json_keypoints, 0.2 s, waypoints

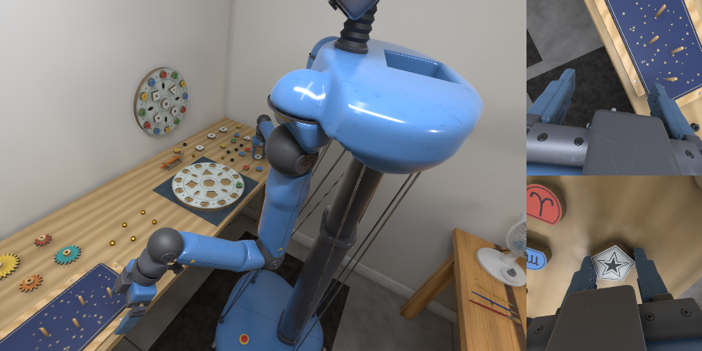R 346 -560 18, 0 0 -100, -88 -47 0, 49. L 356 487 187, 36 38 -85, 72 -70 0, 94. Base. Camera 27 706 880, 17 -78 -61, -94 -32 15
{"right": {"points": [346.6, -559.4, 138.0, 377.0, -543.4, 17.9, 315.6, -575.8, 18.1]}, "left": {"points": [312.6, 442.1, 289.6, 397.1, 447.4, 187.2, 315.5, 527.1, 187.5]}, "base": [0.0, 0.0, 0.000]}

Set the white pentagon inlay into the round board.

{"right": {"points": [346.8, -557.1, 151.0, 371.6, -544.2, 30.9, 321.7, -570.5, 31.1]}, "left": {"points": [312.8, 442.9, 290.0, 396.8, 447.2, 187.2, 315.8, 527.4, 187.5]}, "base": [-0.3, 0.1, 0.000]}
